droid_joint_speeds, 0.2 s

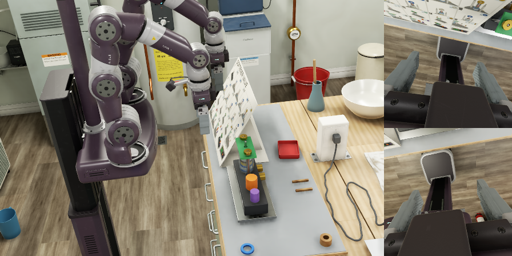R joints -5 -8 6 128 0 55 5, 311 -165 354, 0 0 -100, 0 -100 0, 94. L joints -11 12 0 114 0 54 11, 398 127 339, 0 0 -100, 0 -100 0, 94. Torso joints 867. Base. Camera 226 -1411 1131, 3 84 -54, 99 -10 -9

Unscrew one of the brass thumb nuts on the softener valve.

[-0.01, 0.00, 0.00, 0.00, 0.00, 0.00, 0.01, 0.00, 0.01, 0.00, 0.00, 0.00, 0.00, 0.00, -0.01, 0.00, 0.000, 0.141, 0.050, -0.09]
